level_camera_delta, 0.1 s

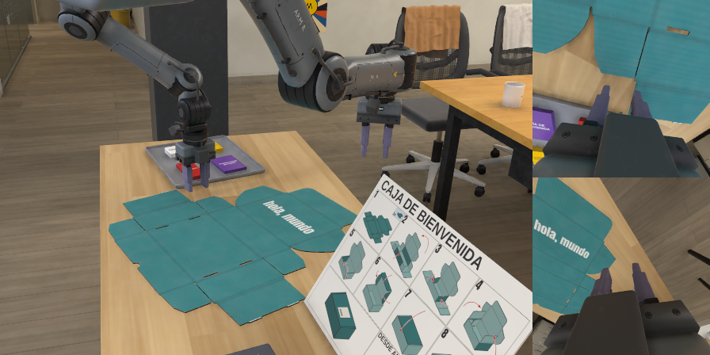R 257 490 1224, 0 100 0, 99 0 -17, 37. L -177 667 1403, 0 100 0, -83 0 -56, 38. Base. Camera 706, 1 42 91, 100 -2 0

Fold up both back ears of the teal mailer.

R465537483500478500463 L500500500500500500462 B500500500
